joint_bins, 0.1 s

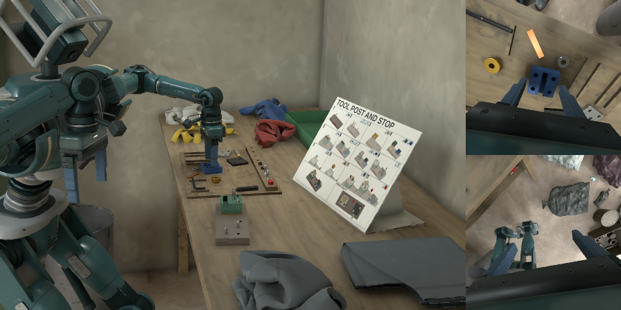R joints 134 81 -100 127 -64 112 -129, 290 -331 1059, 0 0 -100, 0 -100 0, 110. L joints 113 99 -119 117 -96 86 -130, 315 458 851, 0 0 -100, -51 86 0, 66. Torso joints 329. Base. Camera 857 -1369 1519, -24 92 -32, 97 25 0

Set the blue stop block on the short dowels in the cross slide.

128 128 128 128 128 128 128 255 126 128 127 127 127 125 127 152 128 128 128 128
